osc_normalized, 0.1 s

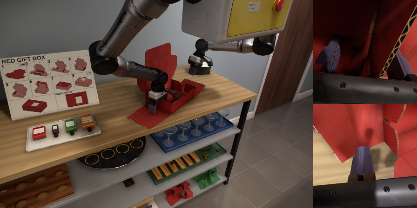R 443 -244 106, 1 36 -93, -31 89 34, 0. L 332 71 18, 0 0 -100, -33 95 0, 80. Base. Camera -481 600 622, 72 -46 -52, -53 -85 2

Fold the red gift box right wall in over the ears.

[0.000, 0.000, 0.000, 0.000, 0.000, 0.000, 0.98, 0.000, 0.000, 0.000, 0.000, 0.000, 0.000, -0.70, 0.000, 0.000, 0.000]
